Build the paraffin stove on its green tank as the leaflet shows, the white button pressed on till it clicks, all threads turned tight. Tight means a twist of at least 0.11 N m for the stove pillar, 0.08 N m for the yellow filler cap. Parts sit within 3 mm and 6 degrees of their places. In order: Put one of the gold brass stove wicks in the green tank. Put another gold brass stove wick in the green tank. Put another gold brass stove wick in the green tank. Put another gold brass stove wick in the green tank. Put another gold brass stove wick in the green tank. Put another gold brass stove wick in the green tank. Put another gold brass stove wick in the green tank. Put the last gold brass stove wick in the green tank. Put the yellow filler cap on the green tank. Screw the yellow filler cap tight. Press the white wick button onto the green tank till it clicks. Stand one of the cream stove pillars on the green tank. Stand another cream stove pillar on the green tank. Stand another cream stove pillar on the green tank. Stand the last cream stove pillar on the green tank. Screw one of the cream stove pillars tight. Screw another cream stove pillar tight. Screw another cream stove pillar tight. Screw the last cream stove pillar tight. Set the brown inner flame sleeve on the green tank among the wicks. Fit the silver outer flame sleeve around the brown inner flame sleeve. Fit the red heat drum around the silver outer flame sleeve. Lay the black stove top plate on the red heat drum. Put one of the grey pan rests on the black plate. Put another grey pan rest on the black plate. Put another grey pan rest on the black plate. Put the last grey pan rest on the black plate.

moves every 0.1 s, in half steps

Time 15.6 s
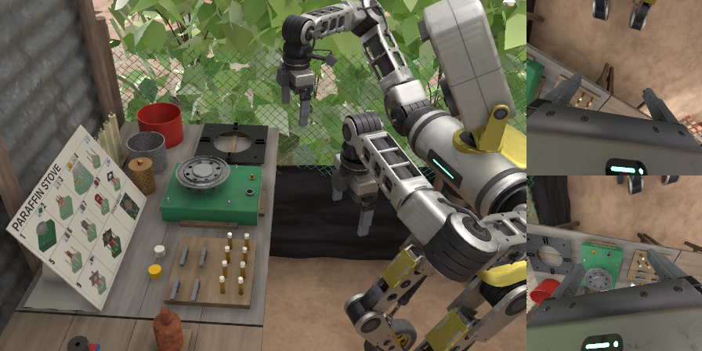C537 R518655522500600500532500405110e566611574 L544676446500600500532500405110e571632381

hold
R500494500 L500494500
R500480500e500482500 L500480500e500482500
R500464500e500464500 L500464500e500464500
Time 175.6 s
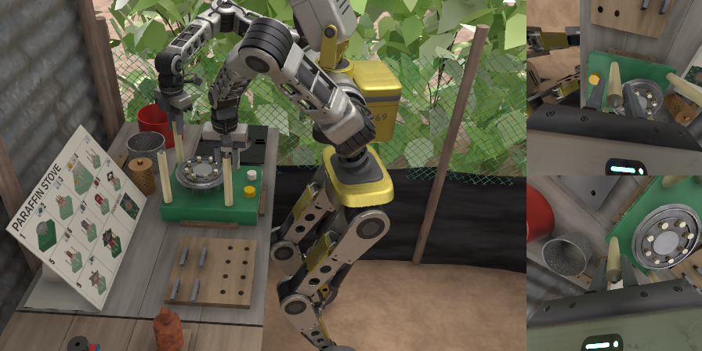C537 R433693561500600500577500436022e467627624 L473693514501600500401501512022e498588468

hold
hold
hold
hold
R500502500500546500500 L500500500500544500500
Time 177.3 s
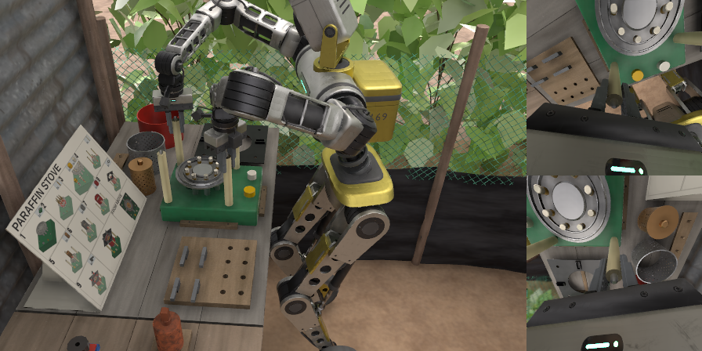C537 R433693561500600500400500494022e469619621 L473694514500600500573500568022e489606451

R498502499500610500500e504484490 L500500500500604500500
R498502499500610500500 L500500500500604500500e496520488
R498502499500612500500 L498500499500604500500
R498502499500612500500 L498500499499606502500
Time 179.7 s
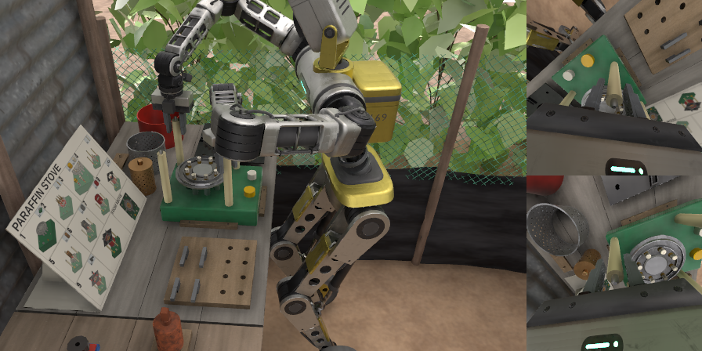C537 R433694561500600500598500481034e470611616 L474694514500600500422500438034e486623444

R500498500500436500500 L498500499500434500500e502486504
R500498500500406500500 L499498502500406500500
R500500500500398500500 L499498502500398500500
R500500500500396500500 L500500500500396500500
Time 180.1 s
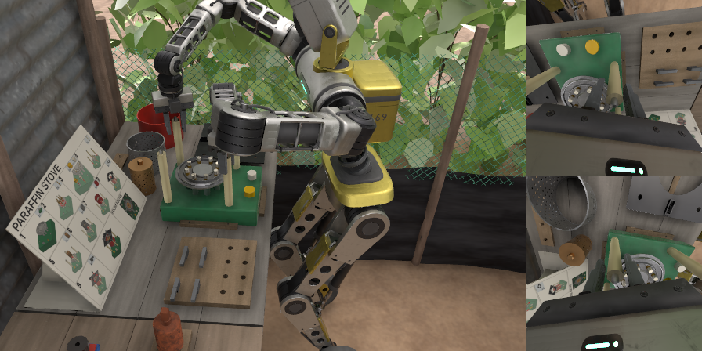C537 R433694561500600500595500531034e470614618 L473693514500600500462500408034e486620445

R500500500500396500500 L500500500502394501500e505482503
R500500500500396500500 L500500500500394500500
R500500500500398500500 L500500500500396500500
R500500500500398500500e499510506 L500500500500396500500e505480508
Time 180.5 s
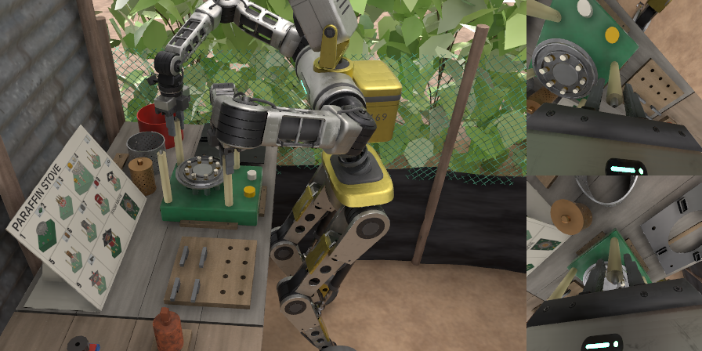C537 R433694561500600500538500593034e469618620 L473693514500600500547500412034e487617446

R500500500500396500500 L501500498500396500500
R501500498499396502500 L500500500500396500500
R500502500500396500500 L500500500500394500500e505480508
R500500500500396500500 L500500500502394501500
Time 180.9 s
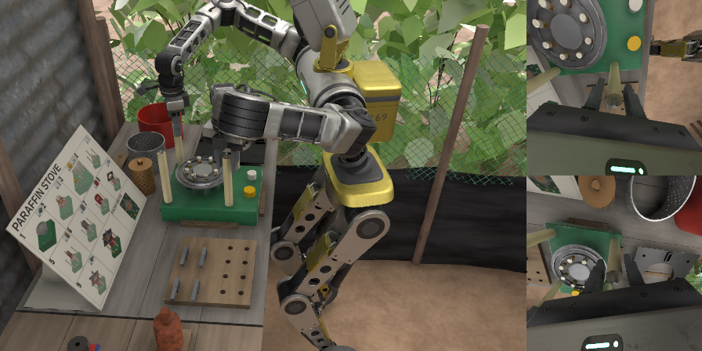C537 R433694561500600500462500592034e468621621 L473693514500600500596500471034e488612448

R500500500498398499500 L500500500500396500500
R500500500500398500500e498508503 L500500500500396500500e506478513
R500500500500396500500 L500500500500396500500
R500500500500396500500 L502500501500396500500
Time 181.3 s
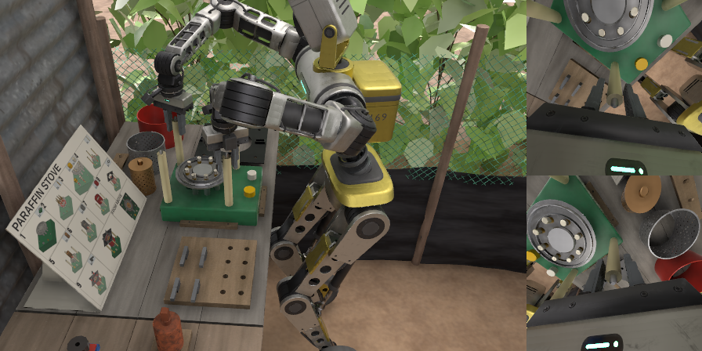C537 R433694561500600500413500549034e468623622 L473694514500600500593500538034e489608450

R500500500500398500500 L500500500500394500500e508474514
R500500500500396500500 L500500500500394500500
R502500501500396500500 L500500500500396500500
R500500500500396500500e499506502 L500500500500396500500
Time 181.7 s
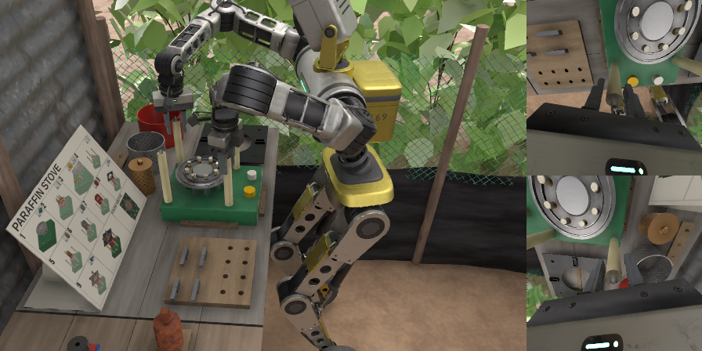C537 R433694561500600500407500464034e467626623 L474694514500600500530500596034e490603454

R500500500500396500500 L500500500500396500500
R500500500500398500500 L500500500500396500500e513468524
R500500500500398500500 L500500500500396500500
R500500500500396500500 L500498500500396500500
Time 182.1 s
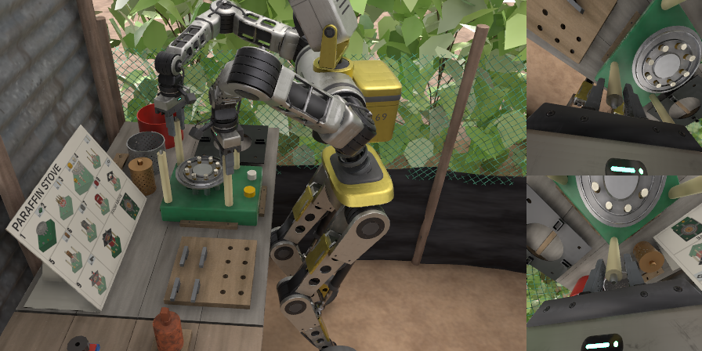C537 R433694561500600500458500409034e467628624 L473694514500600500454500589034e493597459

R500500500500396500500e501504503 L500500500500394500500
R500502500500396500500 L500500500500394500500
R500500500500398500500 L500500500500396500500
R500500500500420500500 L500500500500420500500
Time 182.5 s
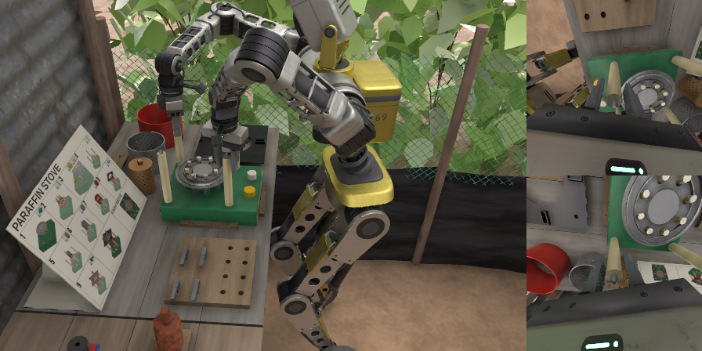C537 R433694561500600500533500406034e467630624 L473694514500600500405500530034e497590465

R498500499500460500500 L500500500500460500500
R500500500
R500500500
R500500500500500500481 L500500500500502500481
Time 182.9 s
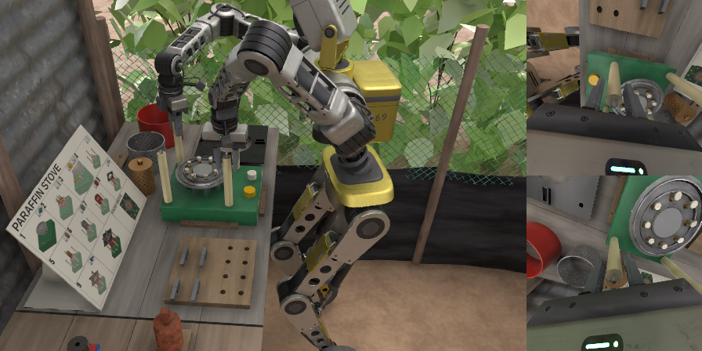C537 R433694561500600500549500413034e467630624 L473694514500600500401500512034e497589467

hold
hold
hold
R500500500500524500500 L500500500500524500500
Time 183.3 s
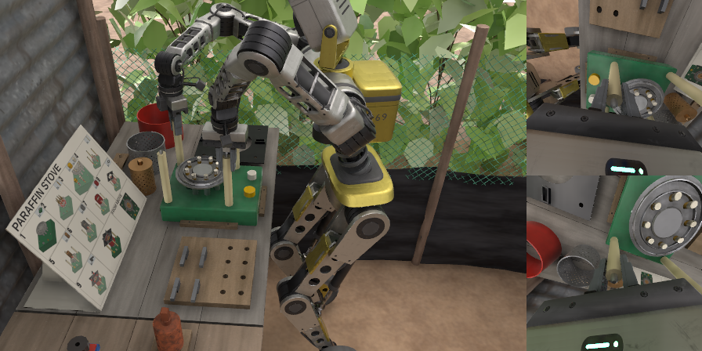C537 R433694561500600500549500413022e467630624 L473694514500600500401500513022e497589467

R500500500500564500504 L500500500500564500500
R500500500500592500500e500488496 L500500500500594500500
R500500500500602500500 L500500500500602500500
R500500500500602500500 L500500500500604500500
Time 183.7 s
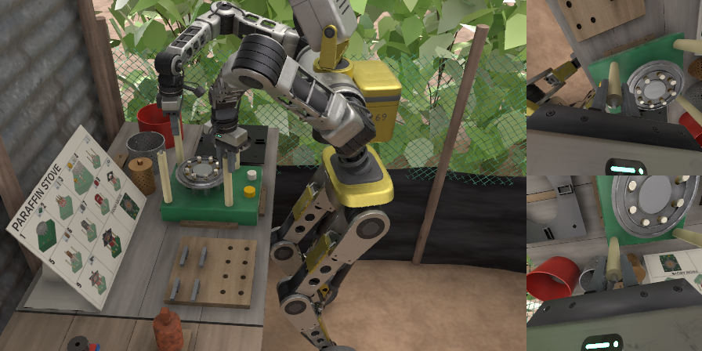C537 R433694561500600500492500400022e467629624 L473694514500600500426500567022e494594461

R500500500500602500500 L502500501500604500500
R500500500500604500500e500488496 L500500500500604500500
R500500500500604500500 L500500500500604500500
R500500500500602500500 L500500500500604500500e492522483
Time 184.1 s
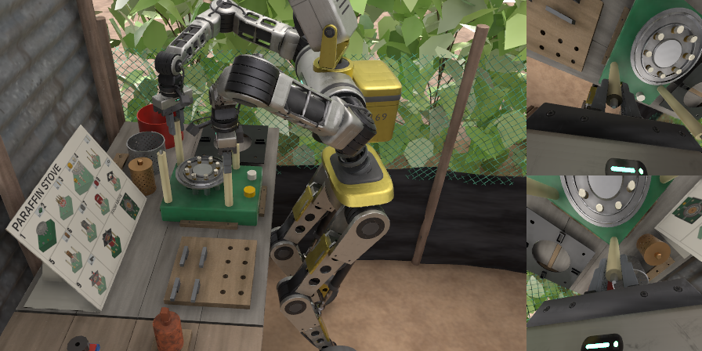C537 R433694562500600500425500434022e467627624 L473694514500600500494500600022e491601455

R498500499500602500500 L501500498500604500500
R499500497500602500500 L501500498500604500500
R499500497500602500500e501486494 L501500498500604500500
R498500499500602500500 L501500498500602500500
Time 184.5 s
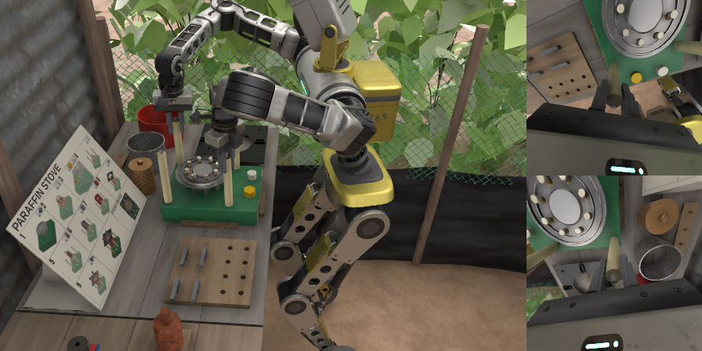C537 R433694562500600500400500495022e468625623 L473694514500600500558500581022e489606451

R498500499500604500500 L501500498500604500500e495518490
R498500499500604500500 L501500498500604500500
R498500499500602500500 L501500498499604502500
R497500498500602500500e501486494 L499500497499604502500
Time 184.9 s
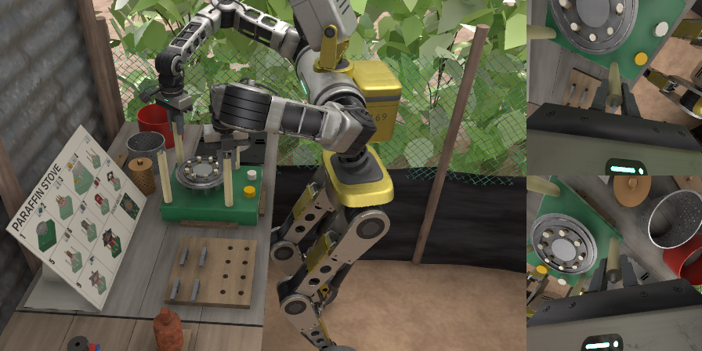C537 R433694562500600500424500565022e468622622 L473694514500600500598500517022e488611449

R497500498500604500500 L499500497500604500500
R497500498500604500500 L499500497500604500500
R496500500500602500500 L498500499499604502500e497514493
R496500500500602500500 L498500499500604500500
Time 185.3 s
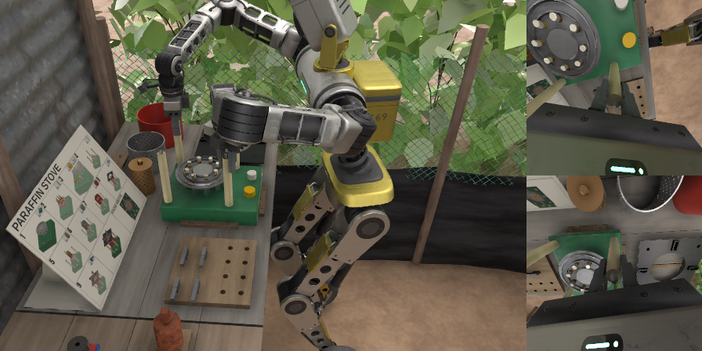C537 R433694561500600500500500600022e468620621 L474694514500600500576500436022e487615447

R496500500500602500500e504482490 L498500499500604500500
R497500501500604500500 L498500499500604500500
R497500501500604500500 L498500499500604500500e499510494
R497500501500602500500 L498500499500604500500
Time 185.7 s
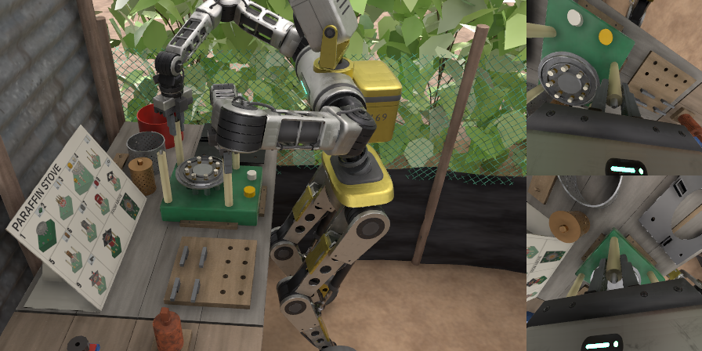C537 R433694561500600500570500572022e469616619 L474694514500600500509500400022e486619446

R497500501500602500500 L498500499500604500500
R497500501500580500500 L498500499500580500500
R497500501500540500500 L497500501500540500500
hold
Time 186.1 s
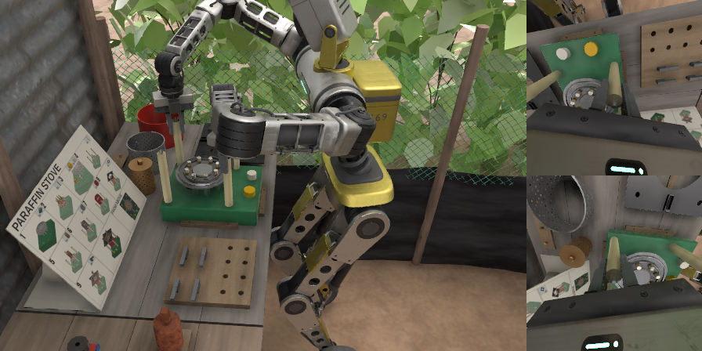C537 R433694561500600500597500525022e470614618 L474694514500600500455500411022e486622445

hold
R499500502500500500512 L499500502500498500512
hold
hold
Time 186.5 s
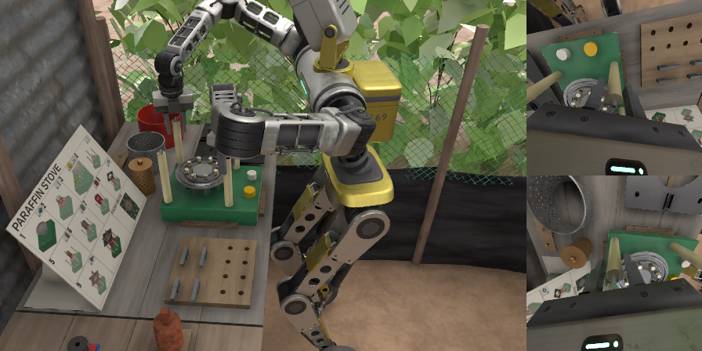C537 R433694561500600500597500524034e470614618 L473694514500600500455500411034e486622445

R500500500 L500500500
R500500500500492500500 L501500498500492500500
R500500500500456500500 L500500500500458500500e503486502
R500500500500418500500 L500500500500418500500
